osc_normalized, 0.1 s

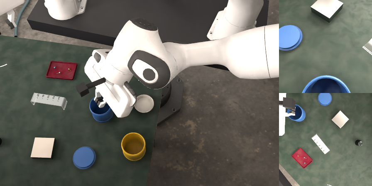R 541 -206 372, 11 12 -99, 83 -55 2, 80. L 514 -9 90, 47 -38 -80, -63 -77 0, 5. Camera 834 228 841, -44 -15 -88, -27 96 -3

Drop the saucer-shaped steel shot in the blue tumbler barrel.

[0.000, 0.000, 0.000, 0.000, 0.000, 0.000, -1.00, 0.000, -0.001, -0.043, 0.000, 0.000, 0.000, 1.00]
